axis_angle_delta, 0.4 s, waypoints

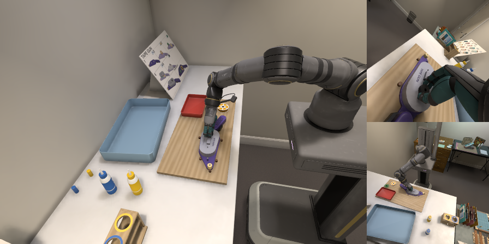R 470 34 60, 0 -1 -100, 21 98 -1, 20, tips 13 23 105, 17 55 105, 3 56 105. Base. Camera 372 649 662, 25 -72 -65, -96 -25 -9

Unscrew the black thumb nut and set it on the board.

position: 0.0 -0.3 0.0; rotation: 0.00 0.01 1.00 59.3; gripper: 0.4; thumb: -0.1 0.9 -0.2; index: 0.0 -0.4 -0.1; middle: 0.0 -0.3 -0.1
base: 0.0 0.0 0.0
